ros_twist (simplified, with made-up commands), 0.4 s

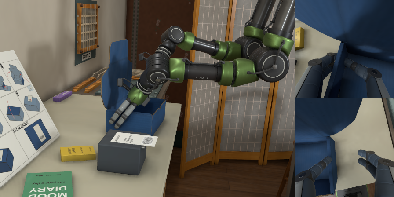R 567 14 898, 35 -9 -93, -10 -99 6, 65, tips 0 -42 145, 12 40 146, -12 41 146. L 626 270 838, 56 22 -80, 9 -97 -20, 2, tips 0 5 138, 12 -13 145, -12 -14 145. Base. Camera 377 1386 1209, 13 -96 -24, -99 -14 6

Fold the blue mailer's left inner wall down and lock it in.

right_twist: {linear: {x: 0.044, y: -0.008, z: -0.004}, angular: {x: 0.00, y: -0.01, z: 0.17}}
right_gripper: {position: 0.065}
right_thumb: {thumb_x: 0.000, thumb_y: 0.000, thumb_z: 0.000}
right_index: {index_x: 0.000, index_y: 0.000, index_z: 0.000}
right_middle: {middle_x: 0.000, middle_y: 0.000, middle_z: 0.000}
left_twist: {linear: {x: 0.002, y: 0.000, z: -0.003}, angular: {x: -0.17, y: -0.06, z: -0.16}}
left_gripper: {position: 0.000}
left_thumb: {thumb_x: 0.000, thumb_y: 0.000, thumb_z: 0.000}
left_index: {index_x: 0.000, index_y: 0.000, index_z: 0.000}
left_middle: {middle_x: 0.000, middle_y: 0.000, middle_z: 0.000}
cmd_vel: {linear: {x: 0.000, y: 0.000}, angular: {z: 0.000}}
